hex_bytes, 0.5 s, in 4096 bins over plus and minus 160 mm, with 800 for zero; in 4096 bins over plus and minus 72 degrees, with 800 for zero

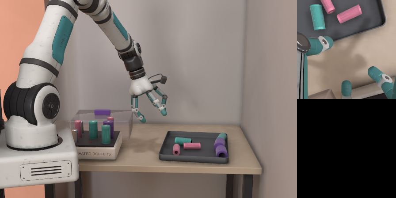R 10 407 1578, 32 95 0, -94 32 -14, 73, tips 0 -45 147, 113 -37 129, 26 36 147, -26 36 147, -105 -34 136. Base. Camera 554, 0 22 98, 100 0 0

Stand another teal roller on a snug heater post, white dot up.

67E39BC498A18BEA6188F800800800800800800800800800800800800800800800800800800
